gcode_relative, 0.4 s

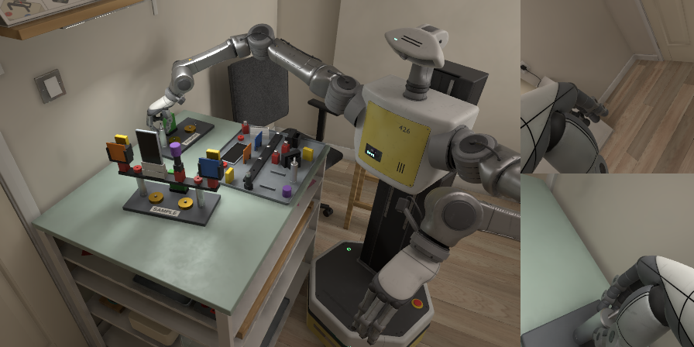R 554 -742 98, 0 0 -100, 85 -53 0, 17, tips 16 33 134, 25 67 135, 6 67 134, -10 43 69. L 604 338 233, 0 0 -100, -100 0 0, 104, tips 9 10 133, 25 -112 135, 6 -113 135, -11 -113 131. Base. Camera 1037 517 872, -49 -63 -61, -79 61 0

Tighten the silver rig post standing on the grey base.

T1 G91 G1 X-0.1 Y0.6 Z-0.5 A0.2 B0.1 C-26.1 S1.7
T1 M100 (thumb) -1.0 -2.4 2.7
T1 M100 (index) 0.3 0.2 0.5
T1 M100 (middle) -0.4 0.4 0.8
T1 M100 (ring) 0.0 0.1 -4.6
T2 G91 G1 X-0.3 Y-0.3 Z0.3
